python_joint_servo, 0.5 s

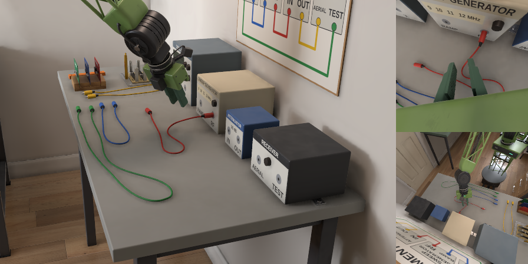R joints -6 50 85 42 30 -78, 1052 178 880, 32 37 -87, 76 -65 0, 26. Torso joints 594. Base. Camera 1085 -1071 1344, 1 92 -40, 100 -1 2
arm.servo_j([-0.097, 0.875, 1.475, 0.738, 0.525, -1.368])
arm.gripper.move(0.026)
torso.move(0.594)
base.move(0.000, 0.000, 0.000)

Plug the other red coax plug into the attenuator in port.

arm.servo_j([-0.114, 0.883, 1.456, 0.741, 0.712, -1.679])
